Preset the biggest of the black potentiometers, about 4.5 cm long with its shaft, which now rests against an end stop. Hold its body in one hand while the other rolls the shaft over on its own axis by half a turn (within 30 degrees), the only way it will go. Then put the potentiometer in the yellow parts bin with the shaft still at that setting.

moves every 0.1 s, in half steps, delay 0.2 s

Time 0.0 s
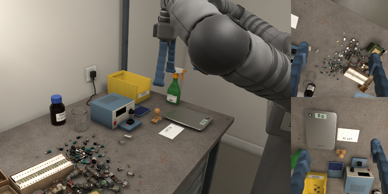C524 R560573511500600500465500406124e611524575 L514562433500600500465500406124e526517353

hold
Le506490498
Le516472496
Le526456495
Le532448495
Le535446498
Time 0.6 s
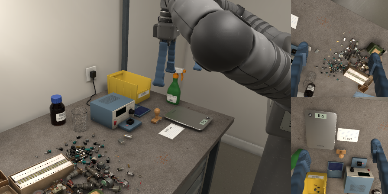C524 R560573511500600500465500406124e611524575 L514562433500600500465500406124e526516352

Le536444500
R500500500500500500460 L500500500500500500460e539444501
R498500501500504500460 L498502501502496499460e528462501
R497500503498510501460 L494506502505492496460e512488493
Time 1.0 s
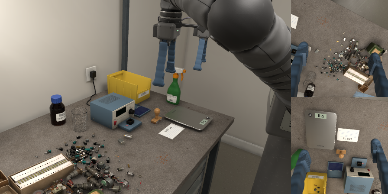C524 R560573511500600500465500406119e611524575 L514562433500600500465500406119e532506352

R495500504497518499460 L488514502510488492460e497514486
R494500506497526499460 L482520504515482488460e491530480
R492498507496534499460 L479526507519476487464
R488498509496540499460 L476532509522472484500
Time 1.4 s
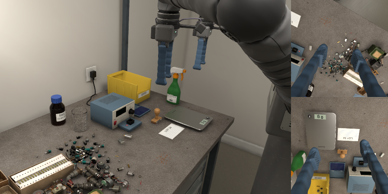C524 R560573511500600499459499409084e612524575 L513563433503600504470504405037e535502351

R486498509495544498463 L472536512525470482500
R486500509495544498500 L471540513527468480500
R486500509495546498500 L471542515527466480500
R487498511495546498500 L472542517527466480500
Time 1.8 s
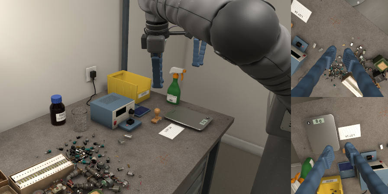C524 R558573513501600496438497421018e612526576 L509569435511598518487519403015e533510347

R487498511495546498500 L472544517527466482500
R486498509494546496500 L470546517525466482500
R488500509494546496500 L472546517525466482500
R487500511494546496500 L473548518525466480500
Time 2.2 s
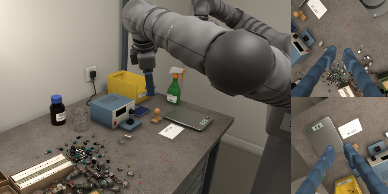C524 R555573514501600493419496442018e612528577 L504577438517592536510535407015e531521341

R487498511494546496500 L473548518525466480500
R487498511494546496500 L473548518525466482500
R487498511494546494500 L473548518525466482500
R486498509494546494500 L475550518525464482500e510542475
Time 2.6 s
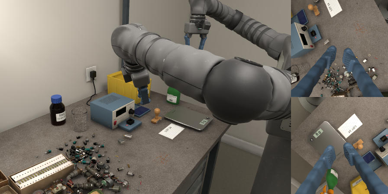C524 R553572516501599489406497466018e612530577 L499585441519583552533545417015e531531336

R488498509495546493500 L475550518523464481500
R486500509495546493500 L475550518523464481500
R487500511495544491500 L474548516524464483500
R487498511495544491500e496518501 L473548514524462483500
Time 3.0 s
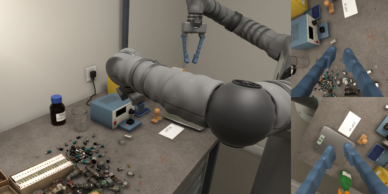C524 R551572518501599485400500494018e612532578 L494593444515573567554551433015e532538332

R487498511495546491500 L473544514521462482500
R486498509495546491500 L473544514519462482500
R486500509495546491500 L473544514519462482500
R486498509495544491500 L472544512519460482500
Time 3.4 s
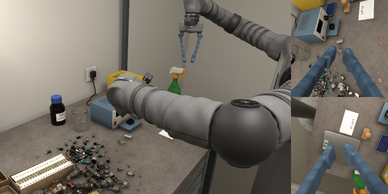C524 R549572520502598481402506521018e611535578 L490602447506562578573551454015e533545329

R489498510495544491500 L472542510517460483500
R487498511494544489500 L470540511517460483500
R487498511496546489500 L469540509515460484500
R486498509496546489500 L469540507515458482500
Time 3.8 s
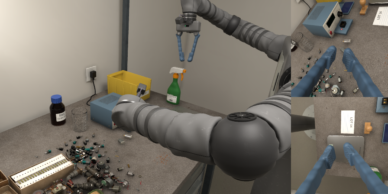C524 R546572521502597478412512546018e611537578 L485609449493553584586546478015e534550328

R486498509496544489500 L468540505515458482500
R487500511496544489500 L468538505513458483500
R487500511495544487500 L467538503511458483500
R487500511495544487500 L467536501511458483500
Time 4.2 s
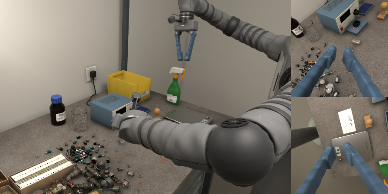C524 R544571523502597474429519568018e610538578 L479616451477547585593537504015e534553329

R487498511495544487500 L467536501510458481500e475488530
R486498509495544487500 L465538498508458482500
R486498509495544487500 L467540497507458483500
R486498509495544485500 L467540497505458483500e476506532
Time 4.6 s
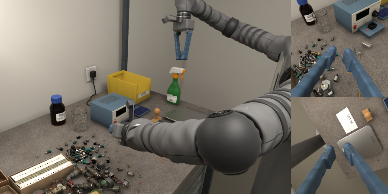C524 R542571525502596471451527583018e610540578 L474622451461545581592526530015e530551333

R487498511495544485500 L469540496504458482500e479518529
R488498509495544485500 L471540498504458482500e480526528
R488498509495544485500 L473540497501456480500e479524531
R488498509496544484500 L478538497501456480500e476518539
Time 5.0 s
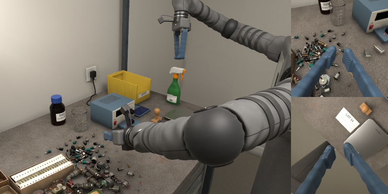C524 R539571527503594467478533592018e609541578 L468629451447547571584515553015e526552338

R487500511496544484500 L480536497500456481500
R487500511496542482500 L482534498500456483500
R487500511494542483500e490514497 L485532501498458484500
R487498511496542482500e490514495 L490530502496458484500
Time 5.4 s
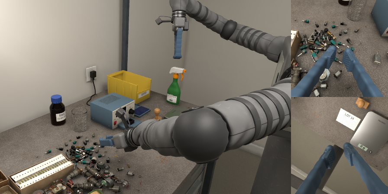C524 R537570528503593464506536593018e608543578 L464636450437553556569505573015e522556344

R487498511496544482500 L494526502495462485500
R487498511496544482500 L501522502495466487500
R486498509495542481500 L501516504496472489500
R486498509495542481500 L501512504497480492500
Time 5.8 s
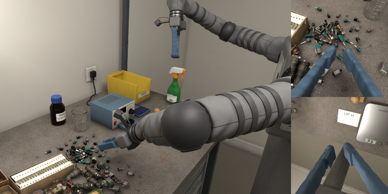C524 R535570530503592461533536587018e606545577 L462641451430560539549501587015e517557354

R486498509495540481500 L499506503498488494500
R487498511495540481500 L500504500
R488498509496536482500
R490498508496532484500 L500500500500498500500
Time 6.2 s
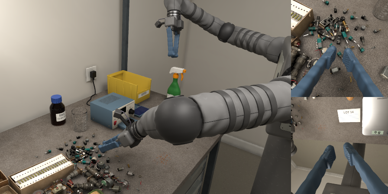C524 R533570532503590457558533574018e605546576 L462643451429564530539500592015e515558360

R491500505498526488500
R493500505498520490500
R497500503500514494500
hold
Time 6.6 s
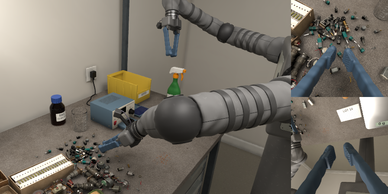C524 R531570533503589454574529561018e604546575 L462643451429564529538500592015e514558361

R500500500
hold
hold
L492504503
L483508506
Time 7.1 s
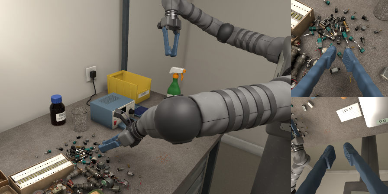C524 R531570534503589454577527558018e604547575 L462643451429564529538500592015e514558361

L474512510500502500500
L471516513
L464518513
L463520515
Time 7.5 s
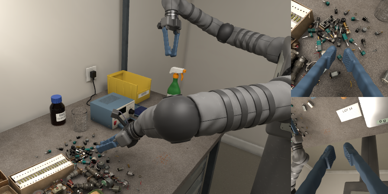C524 R531570534503589454577527558018e604547575 L459644452429564529539500592015e514558362

L461520514
L463520515500502500500
L466520512
L472522510
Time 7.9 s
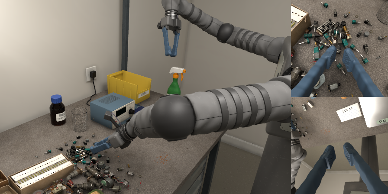C524 R531570534503589454577527558018e604547575 L453648455430564530539500592015e513560366

L480522509
L485518505
L489514506
L491508503e498500511
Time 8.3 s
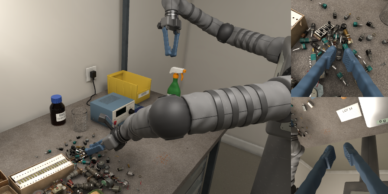C524 R530570534503589454577527558018e604547575 L448651456430565530540500592015e512562370

hold
L498504501
hold
L500502500500500500485
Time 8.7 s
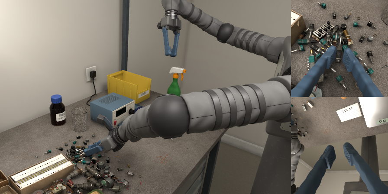C524 R531570534503589454577527558018e604547575 L447653457430564530540500592014e512562372

hold
hold
hold
hold
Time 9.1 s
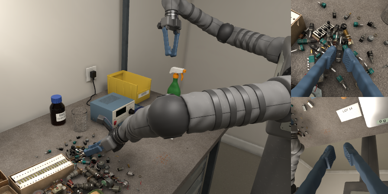C524 R531570534503589454577527558018e604547575 L447653457430564530540500592010e512562372

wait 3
R498500501499504498500 L501486497
R497500503498510494500 L505472496
R495500504497518491500 L512450493
R494498506497524486500 L521434494
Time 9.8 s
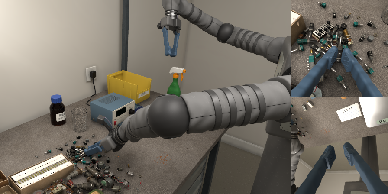C524 R530570534503589454577527557018e604547575 L447653457430564530540500592009e512562372

R490498508496528484500 L536418504502504506500
R488498509498532482500 L549408518506508511500
R488498509497536480500 L567414544509518518500
R489500510496538478500 L580424567511524526500e503500490
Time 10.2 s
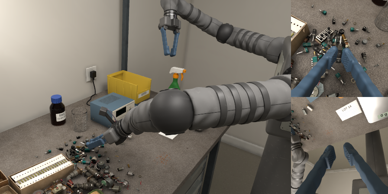C524 R529569535503588452586522547018e603547575 L450642456429564531540500592009e512556367

R487500511496540476500 L587436583513528531500e498516507
R487500511496540476500 L591444588515530535500
R486498509496538476500 L592444590515530535500
R488498509496538478500 L592446590515532535500
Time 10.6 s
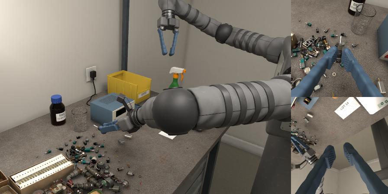C524 R527569536504586449596511526018e601547574 L463628466426552543551501586009e513555364

R486498509496538478500 L593444592515532535500e494532536
R487498511496538476500 L592446590515532535500e493530541
R486498509496538476500 L594444589515532535500e492526550
R488498509495536474500 L594444589517532534500e494526553
